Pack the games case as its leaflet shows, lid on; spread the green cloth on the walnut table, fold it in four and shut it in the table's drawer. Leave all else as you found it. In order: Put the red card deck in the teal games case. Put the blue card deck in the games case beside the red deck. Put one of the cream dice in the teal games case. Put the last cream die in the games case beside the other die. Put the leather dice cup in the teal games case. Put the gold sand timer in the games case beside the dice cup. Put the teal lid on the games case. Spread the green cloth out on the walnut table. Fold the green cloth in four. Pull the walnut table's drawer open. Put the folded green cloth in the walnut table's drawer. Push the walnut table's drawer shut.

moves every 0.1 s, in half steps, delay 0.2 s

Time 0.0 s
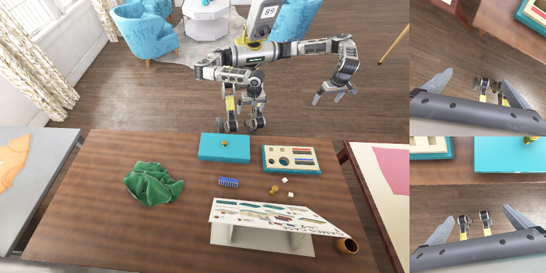C555 R550686421500600500401500488110e488643456 L649680427500600500401500488110e675638493

hold
B504500504
B514500513
B527501526
R502502496 B539501538
R504502497 L503502499 B549502547
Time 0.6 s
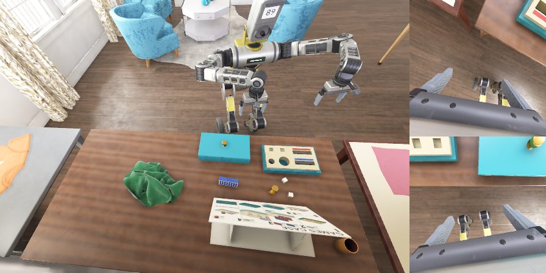C555 R553686417500600500401500485110e489643453 L652680426501600500401501485110e677638493

B557503554
L502502501 B561503559
B562503560
B560503558
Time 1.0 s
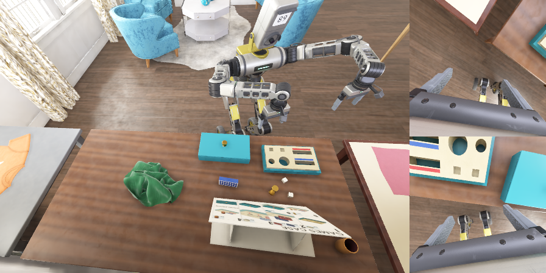C555 R577686394500600500404500471110e506643423 L673680418500600500404500471110e686638488

B555503553
B546503546
B536502535
B524501523
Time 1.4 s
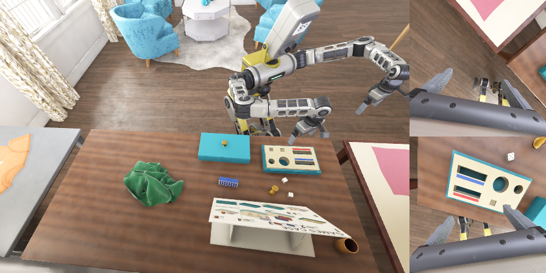C555 R607686373500600500411500455110e534643389 L698681413500600500411500455110e699638485

R497498501 L498498499 B511500511
L498498499 B502500500
R496498503 B499500490
B501500482
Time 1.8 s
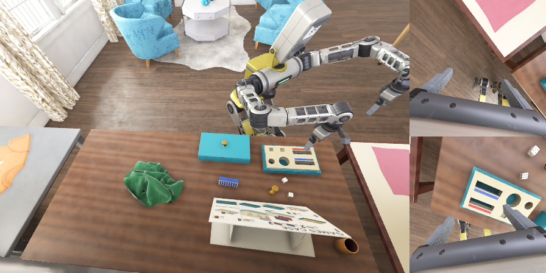C555 R619686367500600500414500449110e548643375 L707681413500600501414500449110e705638484

B504500476
R499500497 L499500497 B506499469
B507499462
B508500455
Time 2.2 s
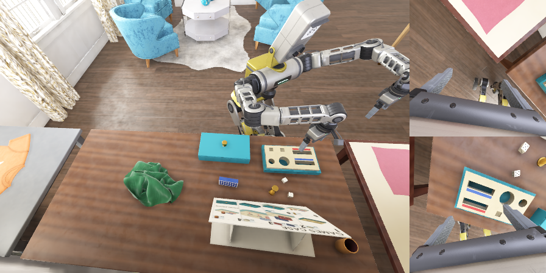C555 R612686365500600500411500455110e543643377 L703680405500600500411500455110e705638478

B509500449
R500500500 L500500500 B509500443
L498500499 B510499438
R497500501 L498500499 B511499433
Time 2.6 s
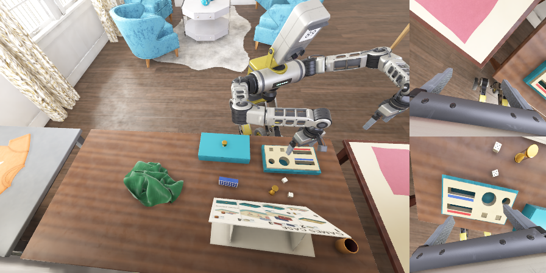C555 R596686359500600500405500468110e530643381 L691680385500600500405500468110e704638458

B512499429
B512499426
B512499423
B512499420
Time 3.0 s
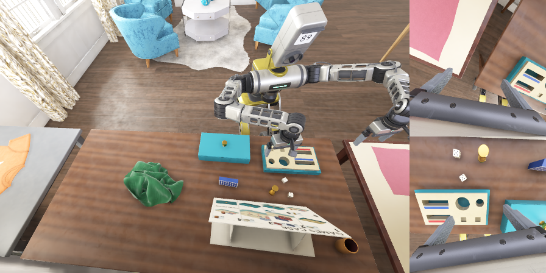C555 R571686355500600500401500488110e512643390 L670680361500600500401500488110e698638430

B513499418
B513499417
L498500499 B513499417
B513499417
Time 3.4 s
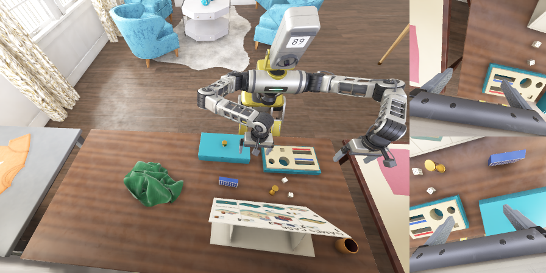C555 R542686357500600500401500513110e493643405 L639680339501600500401500513110e684638399

B513499418
B513499420
B512500423
B512500426
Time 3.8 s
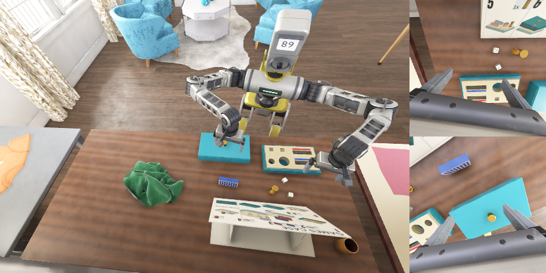C555 R513686367500600500407500537110e478643425 L603680324501600500407500537110e661638372

L502500501 B511499430
B511499434
B510499439
B509500444
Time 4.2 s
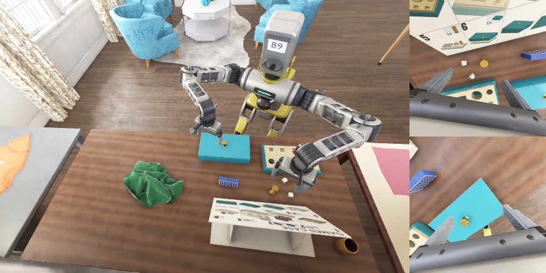C555 R491686381500600500418500557110e470643446 L569680320501600500418501557110e636638353

B508500450
B507500456
R501500498 L503500499 B506499462
B505500469
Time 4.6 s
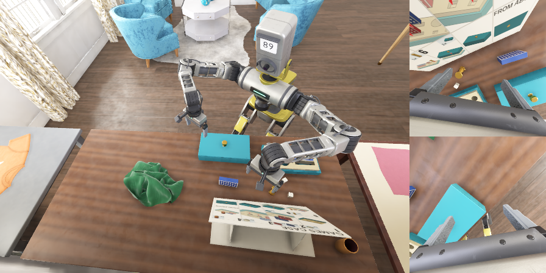C555 R477686394500600500428500570110e466643463 L544680321501600500428501570110e614638342

B504500477
B502500485
R501500498 L503500499 B501500492
hold
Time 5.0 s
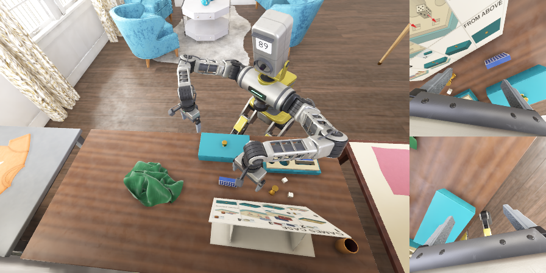C555 R471686402500600500435500576110e466643473 L531680323501600500435501576110e601638338

hold
hold
hold
hold
hold
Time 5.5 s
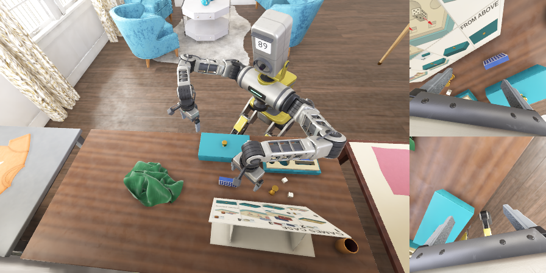C555 R470686403500600500435500576110e466643474 L530680323500600500435500576110e600638337

hold
L514500498504488500500
L530498497508472502492
L551498496513454502500
L566498497517442502495
L572496495521436504500
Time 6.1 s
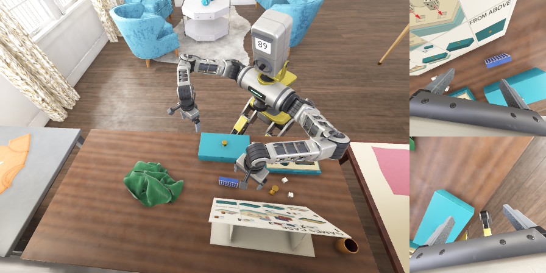C555 R470686403500600500435500576110e466643474 L534680323499600504425497566102e603639337

L572496495521434504494
L570496495519434503500e574520508
L570496495519434503494e574522512
L571496493519436503500
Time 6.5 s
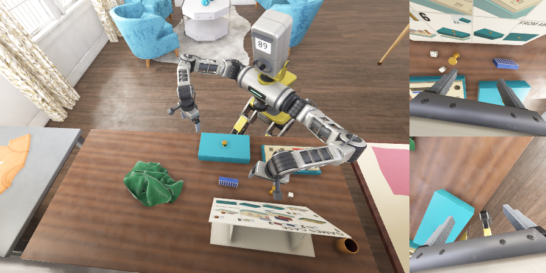C555 R470686403500600500435500576110e466643474 L550679322492598517403489522091e618643336

L569496492521436502495
L569496492521434502500
L569496492519434503494
L570496490519436503500
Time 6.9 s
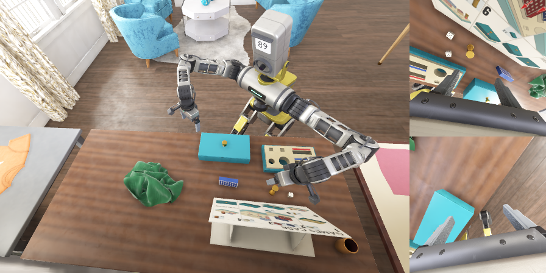C555 R470686403500600500435500576110e466643474 L565679320480595524405487471080e634650338

L569496487519436503494
L569496483519434503500
L568498476516436504500
L568502462513436504500
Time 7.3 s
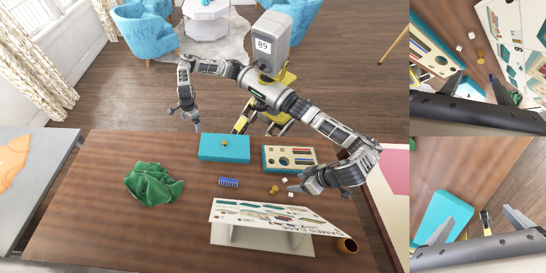C555 R470686403500600500435500576110e466643474 L580678317465591524431492428068e647661343

L570504450509436504500
L572506435506438505500
L572508427504440506500e511530514
L574510418501440507500
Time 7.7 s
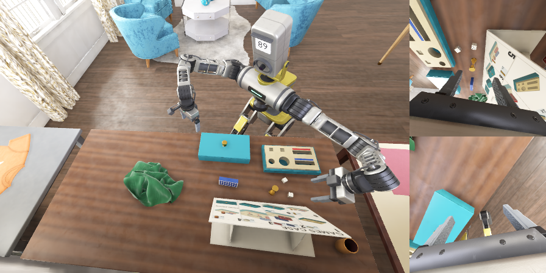C555 R470686403500600500435500576110e466643474 L596678308453587512473498404068e655671349

L574510414499438506500
L571512412497440505500
L565512414497444505500
L551514416496454507500
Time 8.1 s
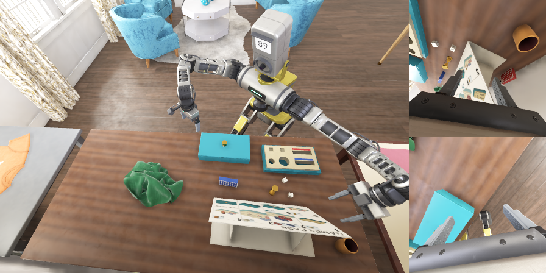C555 R470686403500600500435500576110e466643474 L611680289448585489519500402068e657675352

L529516419496464509500
L505522422492478512500
L488526425489488513500
L479524434489494513500
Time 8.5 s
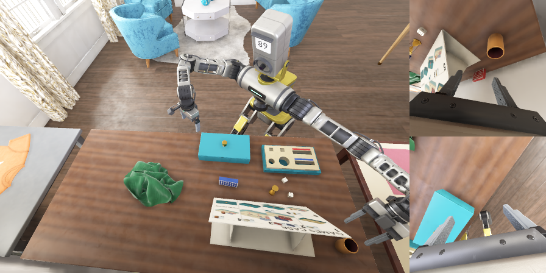C555 R470686403500600500435500576110e466643474 L620684272448581472549501413068e657674351

L475520443490500511500
L480514459492502507500
L487508476495500506500
L495504488
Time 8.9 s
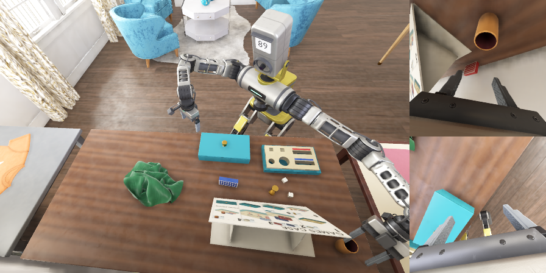C555 R470686403500600500435500576110e466643474 L616689258442574465552500415068e653669348

hold
L498500499
hold
hold
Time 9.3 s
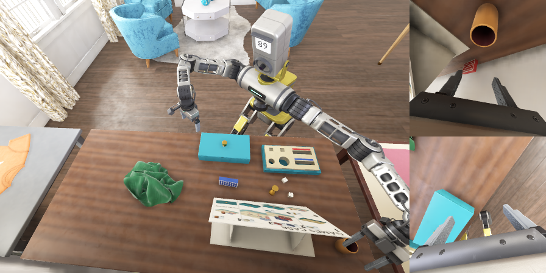C555 R470686403500600500435500576110e466643474 L615690256441572464552500415068e652667346

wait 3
L490504493499500502500
L478510487496502504500
L462518477493502510500
L453522468490502515500
